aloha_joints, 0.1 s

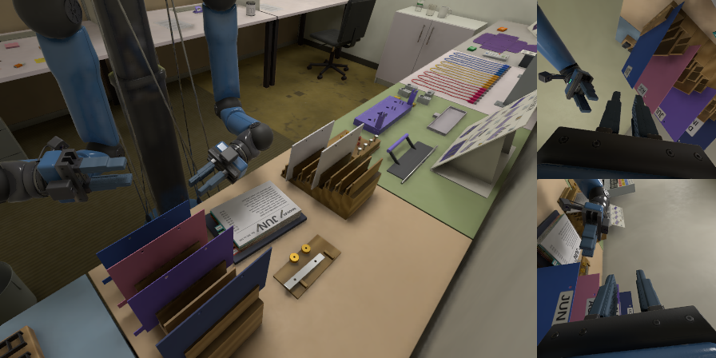R joints 52 -3 127 101 -106 36, 385 -266 270, 54 84 0, 0 0 100, 32. L joints -21 0 111 72 -68 -41, 424 -131 174, 10 -99 -14, 92 14 -37, 21. Torso joints 675. Base. Camera 869 -364 656, -50 53 -68, 70 72 5
[-0.374, -0.002, 1.937, 1.254, -1.188, -0.724, 0.23, 0.912, -0.058, 2.220, 1.764, -1.851, 0.621, 0.34, 0.675, 0.000, 0.000, 0.000]

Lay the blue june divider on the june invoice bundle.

[-0.362, 0.036, 1.910, 1.230, -1.267, -0.851, 0.23, 0.912, -0.058, 2.220, 1.764, -1.851, 0.621, 0.34, 0.675, 0.000, 0.000, 0.000]
